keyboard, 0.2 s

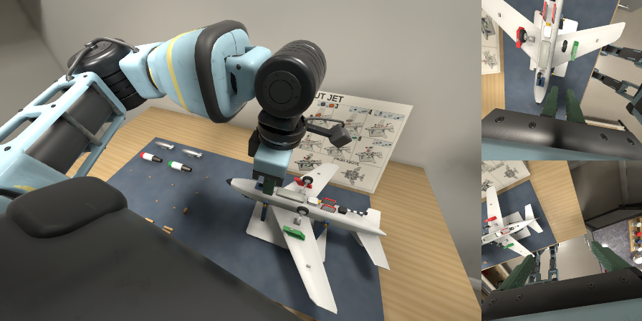R 422 137 59, 0 100 0, 88 0 -48, 110. L 59 299 220, 0 100 0, -36 0 -93, 16. Base. Head 29 46. Camera 549, 0 72 69, 100 0 0

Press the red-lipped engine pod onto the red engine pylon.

L> a46 r7 w33
